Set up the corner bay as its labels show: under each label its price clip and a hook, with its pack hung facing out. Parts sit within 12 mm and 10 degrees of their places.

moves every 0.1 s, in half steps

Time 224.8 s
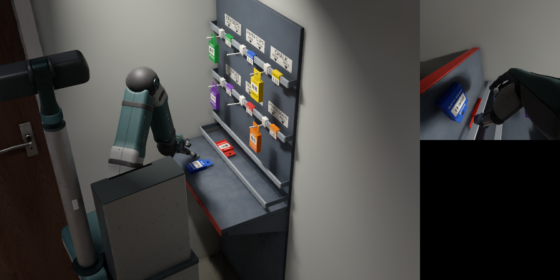C535 R472802669562572531463493593046t515505624i515589626m506543574e442682595

R489538475475520535500
R492526483483516523500
R495514491491508514500
R497506497497504505500
hold
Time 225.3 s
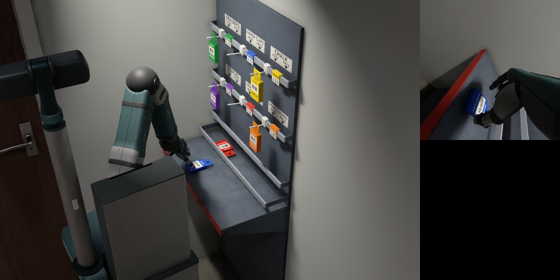C535 R470809664549586513475499597046t515505624i515589626m506543574e443682595

hold
hold
R510510505
R516522509499502499500
R519530510
R518528505
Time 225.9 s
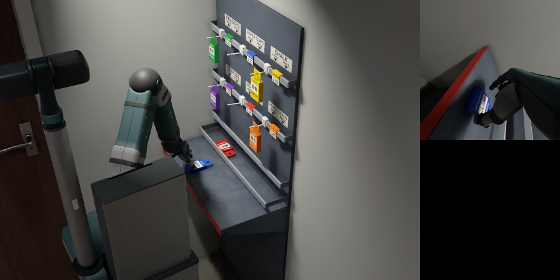C535 R473813665549586512476500597046t515505624i515589626m506543574e445685598

R515526502500502497500
R514522504
R508514503
hold
hold
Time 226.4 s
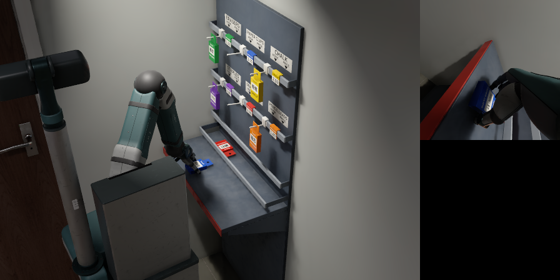C535 R475818666550586512477500597046t515505624i515589626m506543574e447689601

hold
Rt500504500i500497500
hold
Rt500504500i500497500
Rt500504500i500497500
Rt500504500i500497500
Ri500497500
Rt500503500i500496500
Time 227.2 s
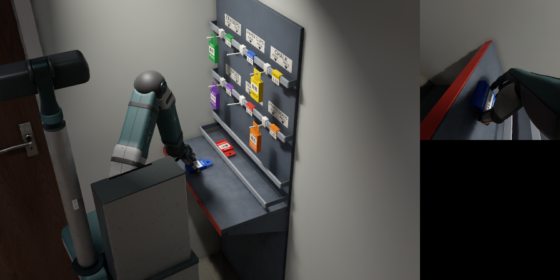C535 R475818666550586512477500597036t515512624i515583626m506543574e447689601

Rt500503500i500496500
Rt500499500i500501500
Rt500504500i500496500
Rt501509499i501491499m500500497
Rt501513498i501487498
Rt501512499m500500497
Rt501514498i501486498m500500497
Rm500500497
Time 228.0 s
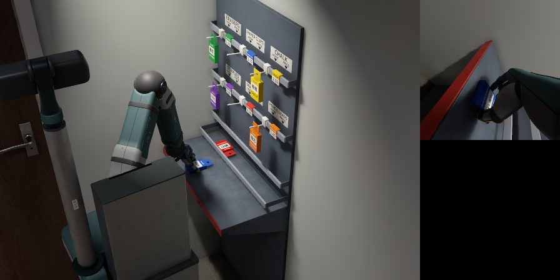C535 R475818666550586512477500597032t515515624i515579625m506543569e447689601

Rt500514498m500500497
Rm500500497
R493488498500498500500
R481466493500496500500m500500497
R478444490503494497500
R485430489510492491500
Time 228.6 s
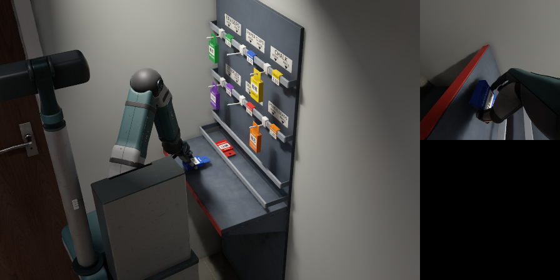C535 R472811665551585514474499597032t515515624i515580625m506543565e444684597

R501418489518490481500m500501498
R518404490524490473500
R529396490529492466500
R533396492532494463500
R534396493530496462500
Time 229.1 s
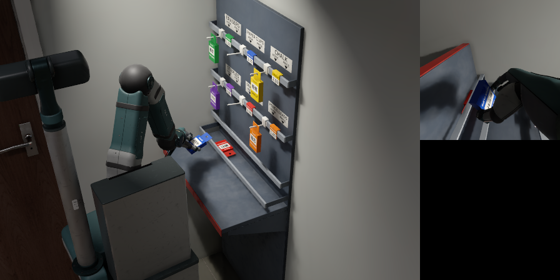C535 R477786663567565535465486593032t515515624i515580625m506544563e440674582

R534396493529498460500
R534396493528498459500
R534398493528500459500
R536398495529504458500
R536398495529506458500
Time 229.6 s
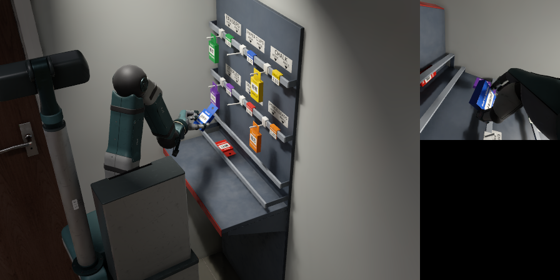C535 R486757662584526548457477587032t515515624i515580625m506544563e437670571

R537398496526508458500
R537398496526510458500
R536398498526512458500
R537398499526514458500
R537400499526516458500
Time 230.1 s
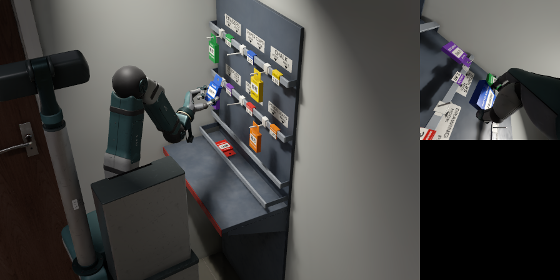C535 R495728661589482541455473585032t515515624i515580625m506544563e438669569

R535402500525516459500
R533416500520516466500
R524434500517512474500
R514460501511508482500
R506484500
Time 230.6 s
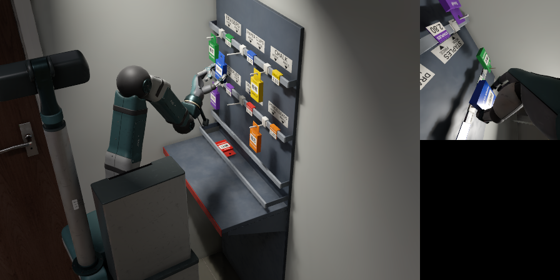C535 R502707660584452525458471586032t515515624i515580625m506544563e440670571

hold
hold
R500500500
R501500501
R508502503503500500500
R515504508504500502500
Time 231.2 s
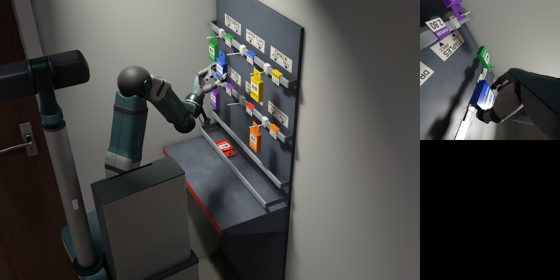C535 R503707661584451524458470586032t515515624i515580625m506544563e441670572

R519504512
R519502512
R518500508500502500500
R519500510
R521502511500502503500
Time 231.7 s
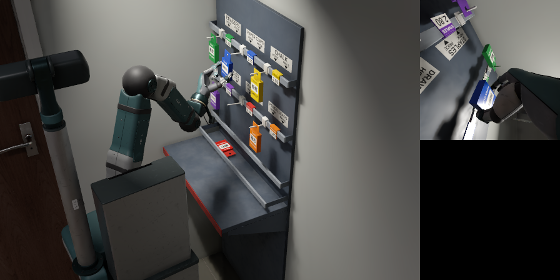C535 R508708663584451523459469586032t515515624i515580625m506544563e444672575

R523504511
R522504510
R519504510501502501500
R511504506
R505502503
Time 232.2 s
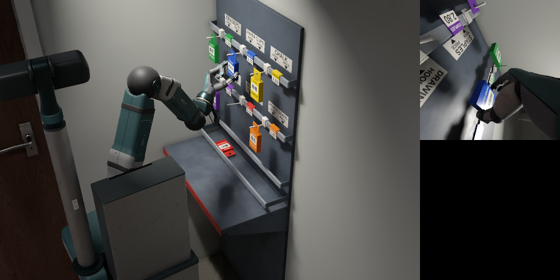C535 R513709666585452521460468586032t515515624i515580625m506544563e446674578

hold
hold
hold
Rt500507500i501493500
Rt501500500i501500500
Rt500498500i500502500
